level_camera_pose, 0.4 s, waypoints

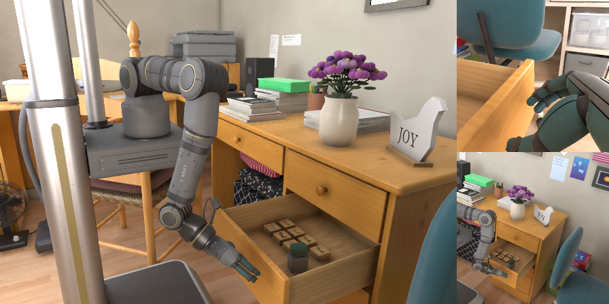R 51 489 633, 64 71 31, 44 0 -90, 45, tips 13 10 105, 18 68 106, 3 68 105. Camera 587, 0 30 95, 100 0 0
R513622408564571531544500410045t500500500i500500500m500500500

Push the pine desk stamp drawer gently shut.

R519622412564571531543500410046t500499500
